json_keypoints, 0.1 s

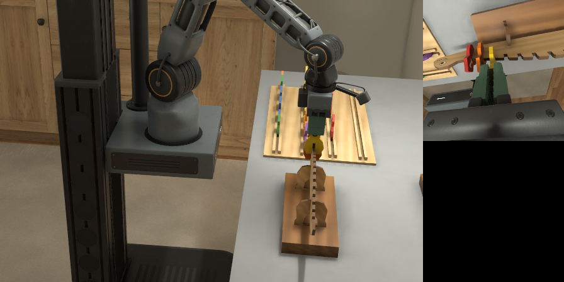R 426 -201 177, 0 0 -100, -4 -100 0, 6. Base. Camera 299 -1675 888, -7 89 -46, 100 9 2
{"arm": {"points": [426.8, -200.8, 296.7, 426.9, -188.1, 176.7, 425.8, -213.8, 176.8]}, "base": [0.0, 0.0, 0.000]}

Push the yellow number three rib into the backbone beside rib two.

{"arm": {"points": [426.8, -200.8, 280.8, 426.8, -191.0, 160.8, 426.0, -210.9, 160.9]}}
